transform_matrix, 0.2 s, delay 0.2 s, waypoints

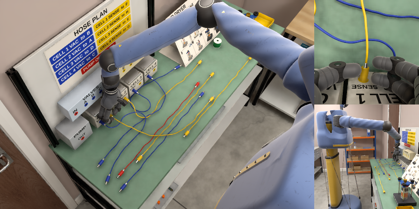R 816 49 42, -4 15 -99, -18 97 15, 16, tips 0 -20 158, 15 18 159, -15 18 160. Base. Camera 115 464 1319, 39 -40 -83, -72 -70 0
matrix: -0.982 -0.183 -0.038 0.816 -0.187 0.971 0.148 0.049 0.010 0.153 -0.988 0.042; gripper: 0.016; thumb: 0.000 -0.020 0.158; index: 0.015 0.018 0.159; middle: -0.015 0.018 0.160
base: 0.000 0.000 0.000

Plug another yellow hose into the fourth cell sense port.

matrix: -0.996 -0.082 -0.020 0.752 -0.084 0.986 0.141 0.000 0.009 0.142 -0.990 0.072; gripper: 0.019; thumb: 0.000 -0.022 0.158; index: 0.015 0.020 0.160; middle: -0.015 0.019 0.160
